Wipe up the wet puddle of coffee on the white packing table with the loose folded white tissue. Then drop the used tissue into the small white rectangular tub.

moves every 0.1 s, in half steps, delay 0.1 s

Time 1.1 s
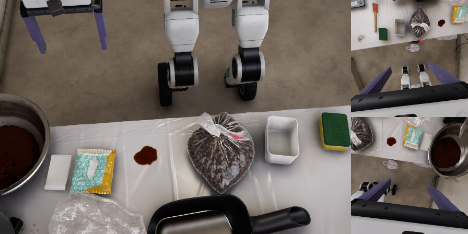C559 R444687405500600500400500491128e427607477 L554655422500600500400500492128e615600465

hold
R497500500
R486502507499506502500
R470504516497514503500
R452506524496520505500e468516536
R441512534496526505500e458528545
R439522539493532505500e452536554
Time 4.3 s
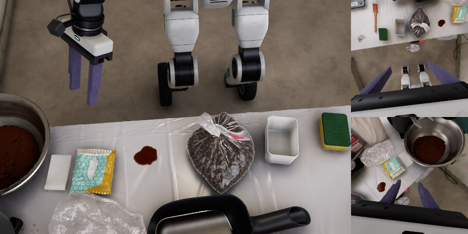C559 R447709384480592467432511573050e427677466 L554655422500600500400500492128e614600465

R482518415503522518500
R478528428501518514500
R475538443498510509500
R473544458
R472550465
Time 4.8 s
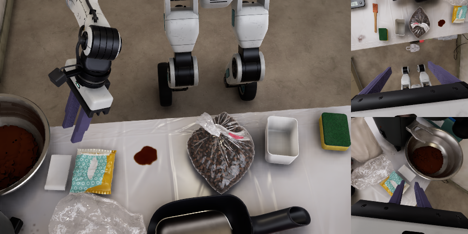C559 R442715363462590476446499584035e446673448 L554655422500600500400500492128e614600465

R472552468
R476548473
R480538480
R488522489
hold
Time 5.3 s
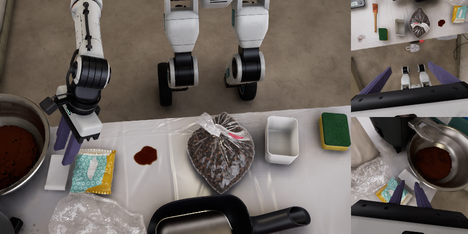C559 R435727355462589476446500584035e451673446 L554655422500600500400500492128e614600465

hold
hold
R493516496
R488530492
R485536490
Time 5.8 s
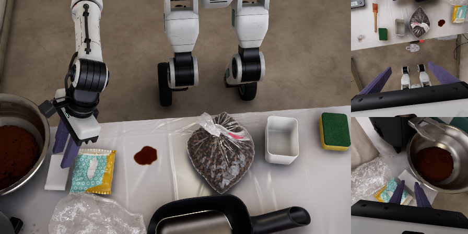C559 R434729354462589475446500584035e452674446 L554655422500600500400500492128e614600465

R486536488
R488530492
R491524495
R494518495
R495516496
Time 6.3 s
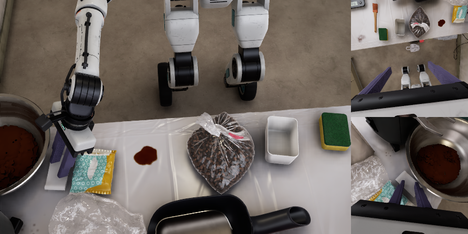C559 R430738352462589475446500584035e456673444 L554655422500600500400500492128e614600465

R497510497
hold
hold
R499506502502500501490
R499506502502500501490
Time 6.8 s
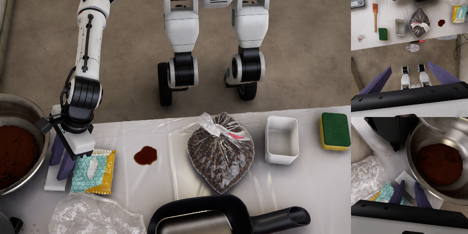C559 R430740352462589475446500584035e458673443 L554655422500600500400500492128e614600465

R499506502500500500490
R499506502501500498490
R499506502501500498490
R499506502500500500490
R499506502500500500490
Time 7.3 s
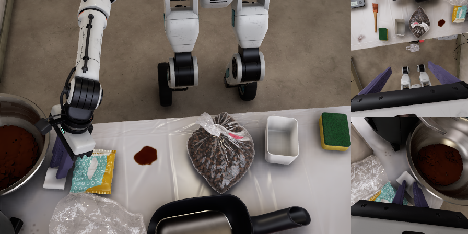C559 R430740351462589475446500584025e459672443 L554655422500600500400500492128e614600465

R499506502500502500493
R499506502501502498493
R500506503503500500495
hold
R500506503500500500500
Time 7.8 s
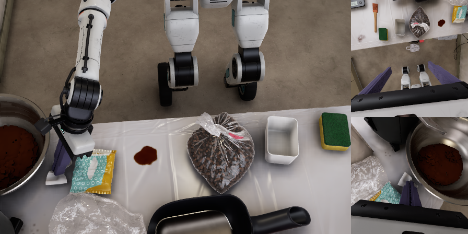C559 R430740351462589475446500584002e459672443 L554655422500600500400500492128e614600465

R500502503
R505490507
R512472511
R518452513e469498510
R524442515e471492509
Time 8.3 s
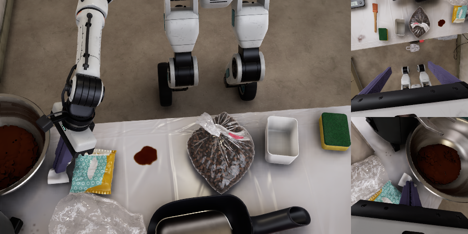C559 R431737352462589475446500584002e455674444 L554655422500600500400500492128e614600465

R532440518
R539442519503500497500
R551452515507496492500
R563464513512490486500
R569476513516488485500
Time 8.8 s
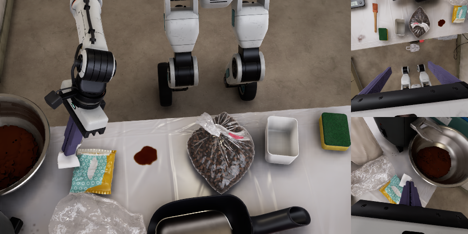C559 R441722357464590476445500583002e450672446 L554655422500600500400500492128e614600465

R565482511515490486500
R552486508511494488500
R534490506507496492500
R519496503
R504500501501498498500
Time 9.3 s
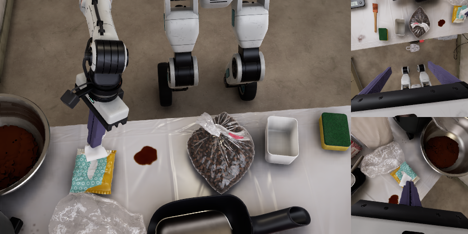C559 R456717359477596484438498579002e457668442 L554655422500600500400500492128e614600465

hold
hold
hold
hold
R500500500
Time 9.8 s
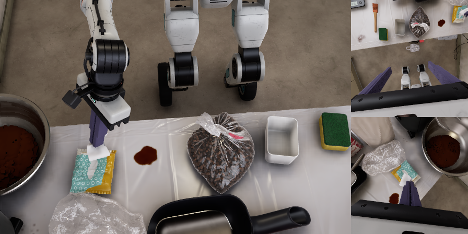C559 R457717359477596484437498578002e457668442 L554655422500600500400500492128e614600465

hold
R500500500500500500509
R511502502503498497500 L515498508
R529504504508494491500 L534496519
R549506508513490485500 L556494530
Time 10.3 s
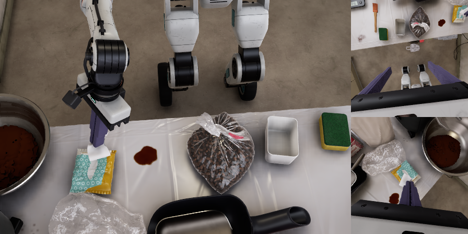C559 R457717360478596485437498578002e457668442 L555655422500600500400500492128e616600465

R563508513516486479509 L569492540
R566512513517484478500 L575490542e575496539
R560516513518484479500 L575490542e569498542
R556528512513490485500 L565492536e556502536
R553544509 L547496528
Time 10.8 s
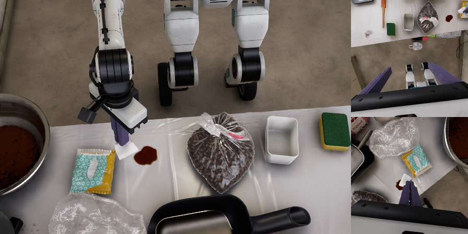C559 R473720362497600498428499569003e467662438 L573653432499600499400499492128e635599474

R540556506 L525498517
R530558502498500499500 L509498505
R521554497
R514550493497500500500
R505542494
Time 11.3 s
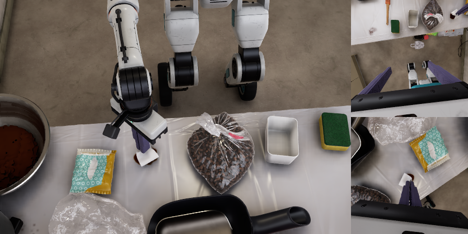C559 R483734364500600500426500568003e473668438 L580652436500600500400500492128e641600478

R503534497497500500500
R500520497497500500500
R498508499
hold
hold
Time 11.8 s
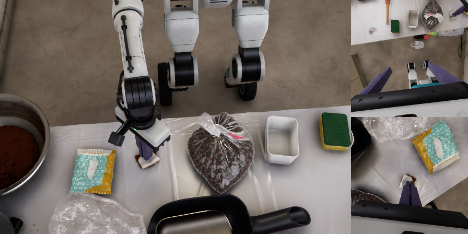C559 R484741363500600498426501568003e475670439 L580652436500600500400500492128e641600478

R500500500
R501498498
R503498500
R506498502
R503500505503500500500
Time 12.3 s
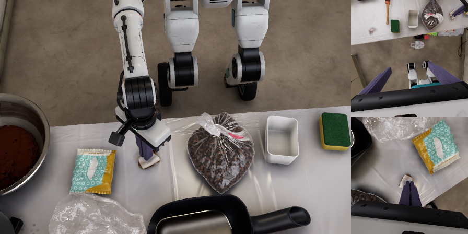C559 R485740363500600498426501568003e475670439 L580652436500600500400500492128e640600478

R501500508
R496500507503500500500
R490500505
R492500501
R491500498
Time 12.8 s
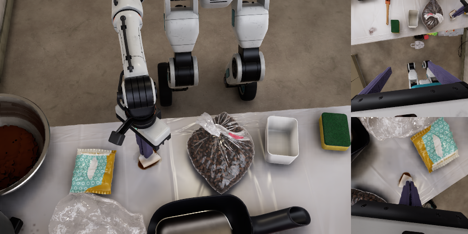C559 R484740364500600500426500568003e474670439 L580652436500600500400500492128e640600478

R492500493
R495498490497500500500
R498498490494500500500
R501502490494500500500
R505502491496500499500
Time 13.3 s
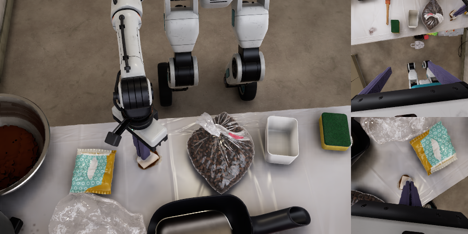C559 R483740363500600498426501568003e474670439 L580652436500600500400500492128e641600478

R509498492497500500500
R510498495
R511500499
R510502504
R509502508503500500500
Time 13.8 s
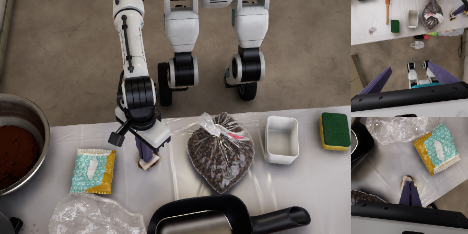C559 R485740361500600496427503568003e476669439 L580652436500600500400500492128e640600478

R505500510506500500500
R502498513506500500500
R497500513
R492502512503500500500
R491500508
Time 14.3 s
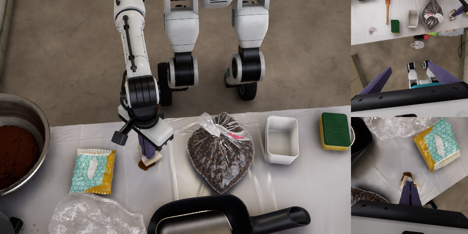C559 R486740364500600499426501568003e475671439 L580652436500600500400500492128e641600478

R489500504
R487502499
R487500494
R491498489497500500500
R495500488494500500500
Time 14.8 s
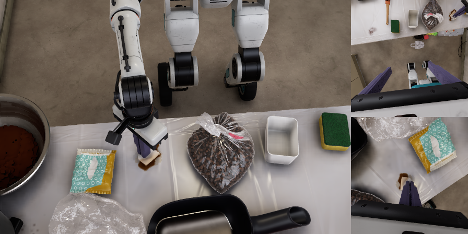C559 R482740364500600500427500568003e474670439 L580652436500600500400500492128e641600478

R499500486494500500500
R503500487494500500500
R511498488
R511500491496500499500
R512498495
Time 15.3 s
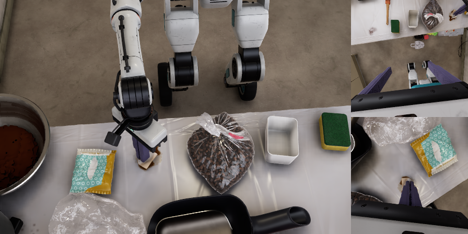C559 R483740361500600496427503568003e475669439 L580652436500600500400500492128e641600478

R513502501
R514500505503500500500
R513500509504500501500
R508500512504500501500
R504502514506500500500
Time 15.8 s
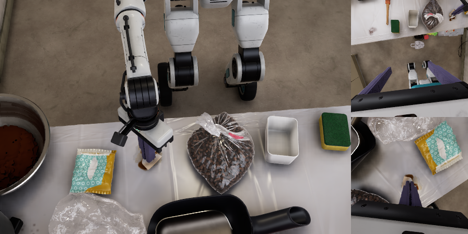C559 R486740361500600496427503568003e476670439 L580652436500600500400500492128e640600478

R500502516506500500500
R498500514506500500500
R491500513
R488500511
R485502508
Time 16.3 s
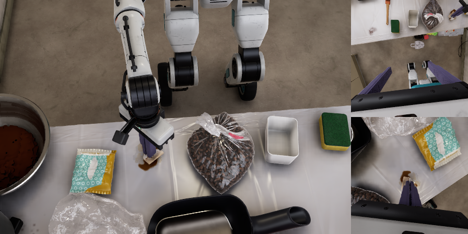C559 R486740365500600500427500568003e474672439 L580652436500600500400500492128e641600478

R486500504e482500503
R484500500
R486500495
R491500495
hold
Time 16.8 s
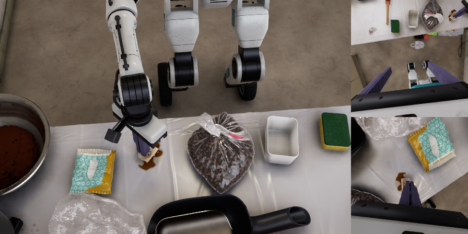C559 R482741366500600500427500568003e471672440 L580652436500600500400500492128e641600478

hold
hold
R497500495
R492500488
R495500485494500500500
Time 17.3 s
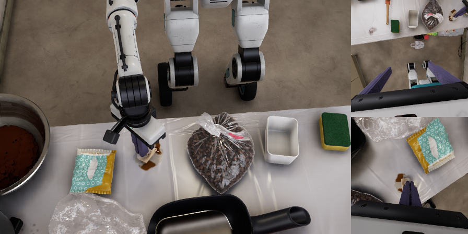C559 R481740365500600500427500568003e472671439 L580652436500600500400500492128e641600477

R497500482492500501500
R500500484493500499500
R506498484493500499500
R509500487494500500500
R513500488496500502500
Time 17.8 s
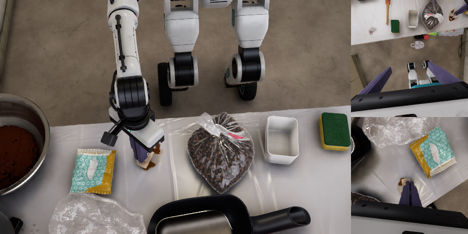C559 R481740361500600495427504568003e473670439 L580652436500600500400500492128e641600478

R518498492497500500500
R518500497
R516502503
R516500506503500500500
R514500512
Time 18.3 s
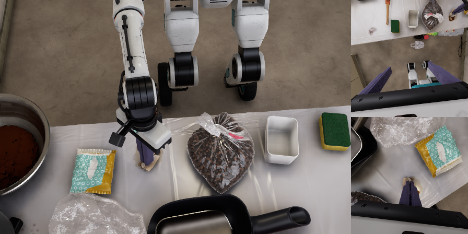C559 R485740359500600493427505568003e475669439 L580652436500600500400500492128e641600477

R514500515506500500500
R507504517507500501500
R505500518508498499500
R500500518
R494500519506500500500
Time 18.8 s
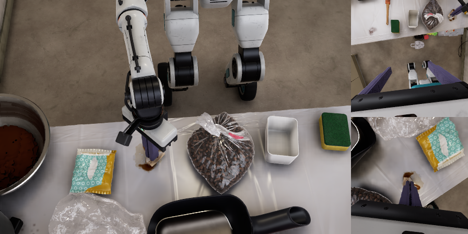C559 R488740363500600498426501568003e477670439 L580652436500600500400500492128e641600477

R488500516
R485500514
R482500508
R479500506500500500500
R482500500
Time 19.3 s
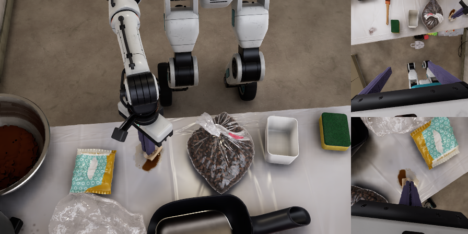C559 R485740367500600500426500568003e471674440 L580652436500600500400500492128e641600477

R483500495
R484500488
R486500485
R492500482496500502500
R496498480493500502500
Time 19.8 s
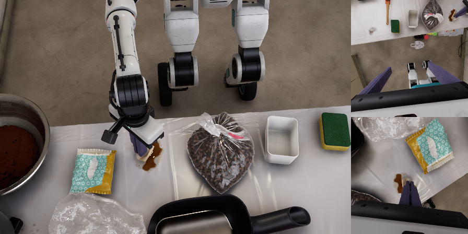C559 R480740365500600501426500568003e471671440 L580652436500600500400500492128e641600477

R500500479492500501500
R504500480493500499500
R510498482493500499500
R516498485493500499500
R519500490
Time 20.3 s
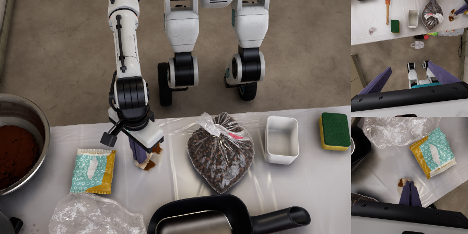C559 R481740360500600494426504568003e473669439 L580652436500600500400500492128e641600477

R521500494497500500500
R521500500
R519498506503500500500
R512482505
R504462501
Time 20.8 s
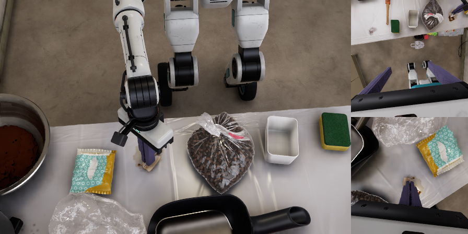C559 R486740359500600492426505567003e476670439 L580652436500600500400500492128e641600477

R499444502
R500430503
R509424505
R516424509500498500500
R526432515497496500500
